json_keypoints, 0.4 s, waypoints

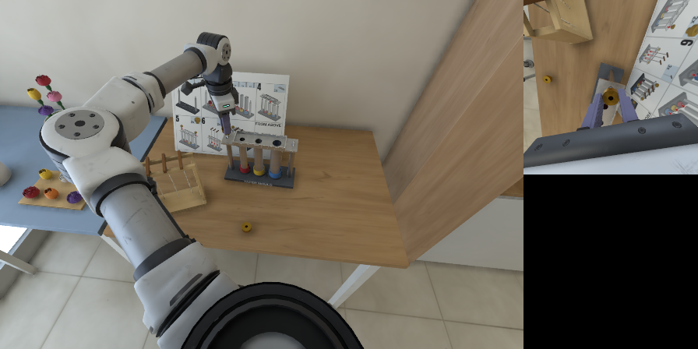R 817 176 989, -1 -1 -100, 90 45 -1, 27. Base. Head 6 50. Camera 247 8 1459, 64 7 -77, 10 -99 0
{"arm": {"points": [818.3, 177.3, 1109.0, 795.9, 165.3, 989.3, 838.3, 186.4, 988.7]}, "base": [0.0, 0.0, 0.000], "head": [0.102, 0.872]}

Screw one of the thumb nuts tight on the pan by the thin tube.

{"arm": {"points": [818.9, 177.6, 1101.6, 799.1, 166.7, 981.9, 837.0, 185.5, 981.4]}, "base": [0.1, -0.1, 0.000]}
